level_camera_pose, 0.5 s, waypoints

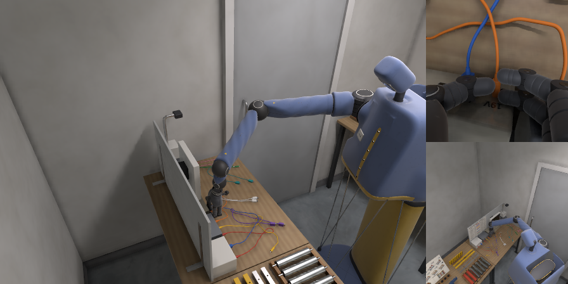R -49 1349 1266, -19 97 12, 41 19 -89, 2, tips 0 -14 159, 15 9 160, -15 13 160. Base. Camera 1389, -2 56 83, 100 3 0
R488837566481597512541519411002t500500500i500500500m500500500 B500500500

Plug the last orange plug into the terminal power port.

R488837566480597512540519410000t500518488i500487492m500485492
